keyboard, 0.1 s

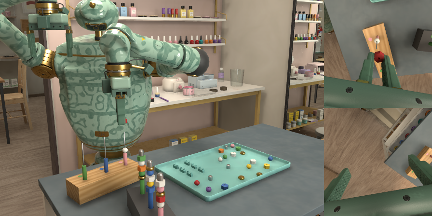R -356 56 1013, 0 100 0, 100 0 -9, 110. L -115 225 821, 1 100 1, 23 1 -97, 16. Base. Camera 410, 0 23 97, 100 1 0

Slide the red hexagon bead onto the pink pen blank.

L> a1 f6 w1 x16
